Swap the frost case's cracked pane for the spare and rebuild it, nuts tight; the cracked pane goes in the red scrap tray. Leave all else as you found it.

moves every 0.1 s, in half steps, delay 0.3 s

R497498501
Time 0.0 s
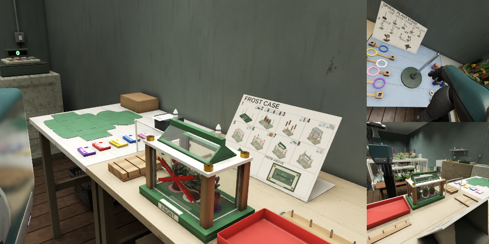C519 R600539298500600500596500528096t515488623i521606624m504606625r487607622l472604602e529539245

hold
Ri501500500r500489501l500498501
Ri502500500m501500500r500458494l502476507
Rm502500500r502436467l506446496
Rm502500500r503448447l507438468
Ri501500500r502476454l504461454
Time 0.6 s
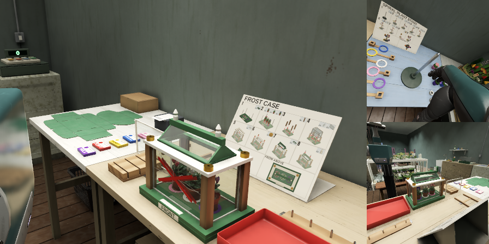C519 R600539298500600500596500528096t515488623i522605624m504606625r487600622l472603603e529539245

Rr501496475l502487462
Rr500500493l500501483
hold
Rr500500498l501500498 B500502501
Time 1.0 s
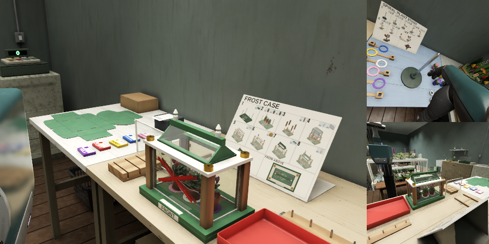C519 R600539298500600500596500528096t515488623i523605624m506606625r490540571l478538570e529539245

B502508504
B503517508
B505527513
B506535517
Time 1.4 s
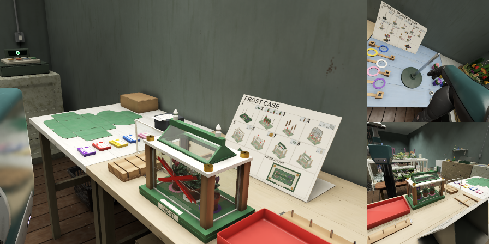C519 R600539299500600500596500528096t515488623i524605624m506606625r490540567l479539560e529539246

B507542520
B508548523
B508554526
B509559528
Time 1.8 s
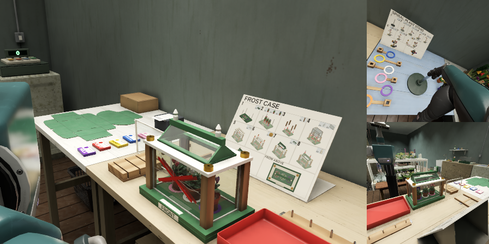C519 R599539319500600500595500532096t515488623i524605624m506606625r490540566l479539560e530539260

B510563530
R495498503 B510566531
B510568532
B510568533
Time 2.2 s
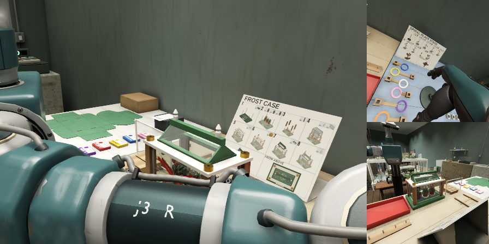C519 R595539357500600500592500540096t515488623i524605624m506606625r490540566l479539560e531539291

B510568533
B510567532
B510565531
B510561530
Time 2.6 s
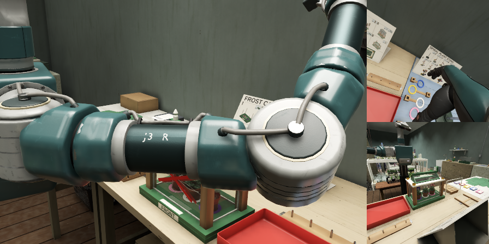C519 R586539404500600500587500549096t515488623i524605624m506606625r490540566l479539560e529539331

B509557528
B509552525
B508545521
B506538518
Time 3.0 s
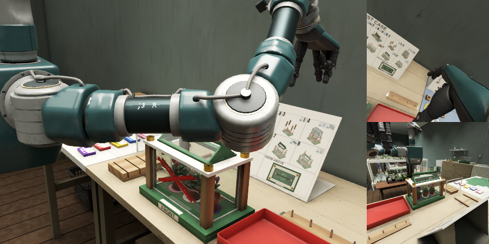C519 R573539446500600500582500557096t515488623i524605624m506606625r490540566l479539560e523539369

B505531515
B504523511
B503514507
hold
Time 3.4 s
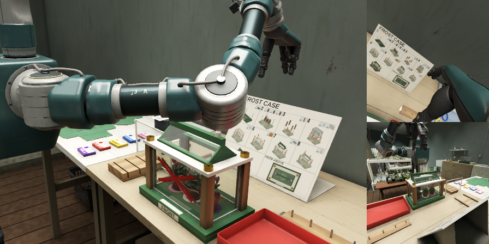C519 R563539474500600500579500562096t515488623i524605624m506606625r490540566l479539560e517539396

hold
hold
hold
hold
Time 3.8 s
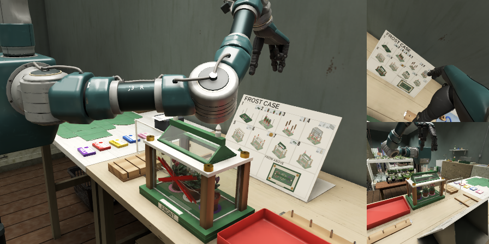C519 R559539482500600500578500563096t515488623i524605624m506606625r490540566l479539560e514539405

hold
hold
hold
hold
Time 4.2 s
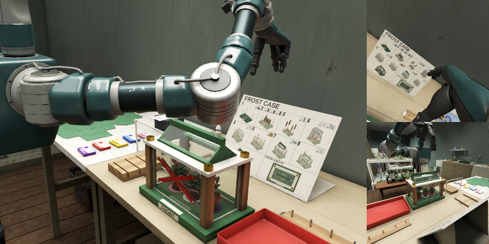C519 R560539482500600500578500563096t515488623i524605624m506606625r490540566l479539560e515539405

R466510495t500504501i500496501m500495500
R434520490t500510503i500492503m500495501r500501499l500500499
R412526485t500501501i500496501m500498500r500501500
R401532486t500504500i500493500m500496500
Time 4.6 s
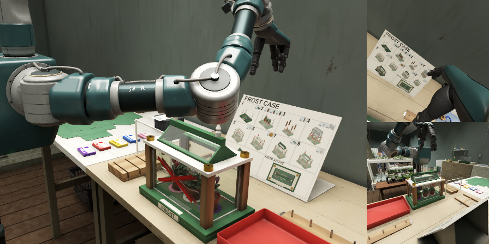C519 R559539482500600500578500563096t515488623i524605624m506606625r490540566l479539560e514539405

R395534486t500507499i500491499m500491499
R395534486t500511500i500490499m500489499
R396534484i500490500m500488500l500500501
R396538484t500507499i500488500m500488500
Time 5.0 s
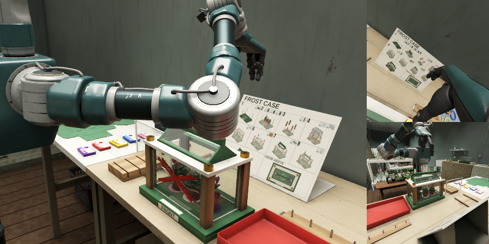C519 R540546479500600500578500563091t515493624i524596626m506601626r490540566l479539559e514544397

R401546486t500510499i500488500m500488500
R413556488t500512500i500495500m500488500
R446566492t500511500i500495500m500495500
R477566499500502500500t500504500m500496500
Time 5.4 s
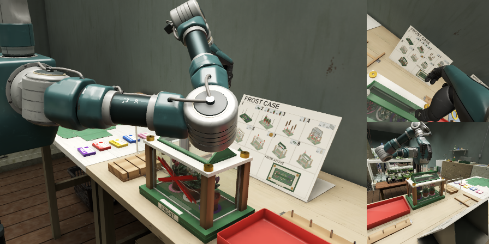C519 R518554475500600500578500563064t515505624i524582626m506585625r490541566l479539560e512547390

R494540500t500503500
R497512501t500505500i500497500m500496500r500500499l500500499
Rt501515498i499492499m500492499r500500497l501500497
Rt500501500i500499500m500499500r500499500l501500500
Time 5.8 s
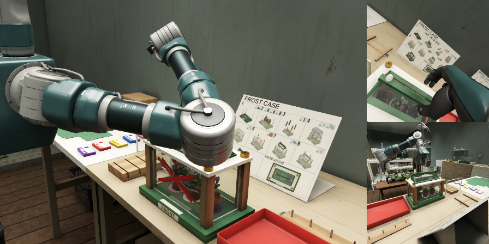C519 R508568473500600500578500563046t515516624i524576625m506577625r490541566l479539560e510552385

Ri500503500m500502500r500500501l500500501
hold
hold
hold
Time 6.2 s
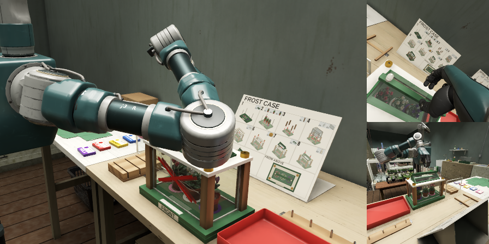C519 R508568473500600500578500562034t516523624i523571625m506572625r490540565l479539559e510553385

R496498501
hold
hold
R496498501
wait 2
R497524501500498500500t500502500
R497550501t500506500i500497500m500498500r500500499l501500499
R497560501t500502500i500498500r500499500l501500500
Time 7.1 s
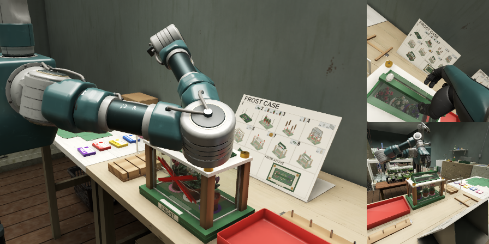C519 R508568473500600500578500563042t515518624i523576625m506575625r490540566l478539560e510553385

R497554501t500504500i500495500m500496500
R497534501498498499500t500504500i500495500m500496500
Rm500496500
R495502503t500504500i500495500m500496500r500501500
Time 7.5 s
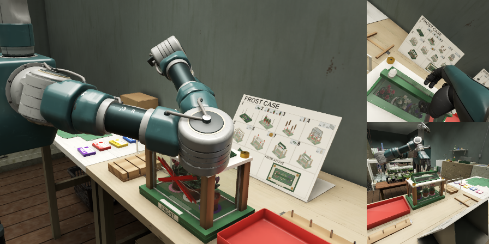C519 R508576474499600500578500563037t515522624i523574625m506574625r490540566l479539559e509556382

Rt500504500i500495500m500496500
R496502501i500495500m500496500
R498502499t500504500i500495500m500496500
Rt500504500i500495500m500496500
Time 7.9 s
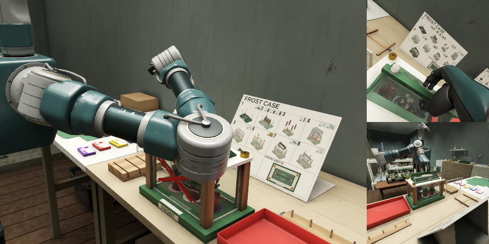C519 R508581474500600499577501564028t515526624i523569625m506569625r490540566l479539560e508558381

R497500501t500504500i500495500m500496500
Rt500504500i500495500m500496500
R496500501t500504500i500499500m500496500
Rt500499500m500496501
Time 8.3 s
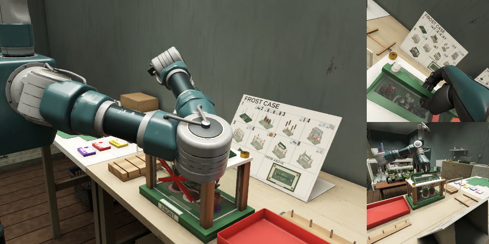C519 R508582474500600499577501564018t515530624i523562625m506564625r490540566l479539560e508558381

Rt500502499i500497499m501500500
Rt500507498i499493498m500498498r500500499l500500499
Rt501514496i499491498m500495497r500500497l500500497
Rt501517495i499491497m499493497
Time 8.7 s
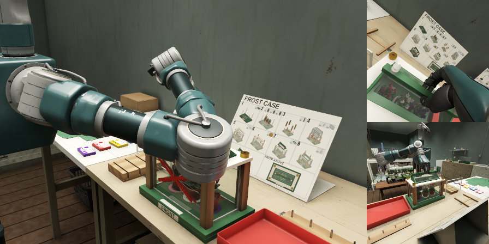C519 R508582474500600499577501564014t515532625i524561626m506561626r490540566l479539560e508558381

Rr500500497
Ri498491497r500500497l501501497
Rr500500497
Rr500500497
